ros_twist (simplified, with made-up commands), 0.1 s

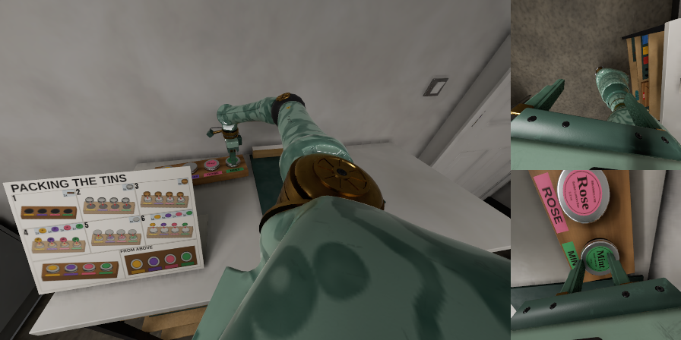R 409 -658 74, 1 0 -100, 58 -82 1, 42. L 360 309 329, 0 0 -100, 0 -100 0, 110. Base. Head -70 39. Camera 84 -80 537, 27 -73 -63, -94 -34 0

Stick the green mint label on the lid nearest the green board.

right_twist: {linear: {x: -0.016, y: 0.015, z: 0.020}, angular: {x: 0.00, y: 0.00, z: 0.00}}
right_gripper: {position: 0.013}
left_twist: {linear: {x: 0.000, y: 0.000, z: 0.000}, angular: {x: 0.00, y: 0.00, z: 0.00}}
left_gripper: {position: 0.110}
cmd_vel: {linear: {x: 0.000, y: 0.000}, angular: {z: 0.00}}
head: {pan: 0.00, tilt: 0.00}
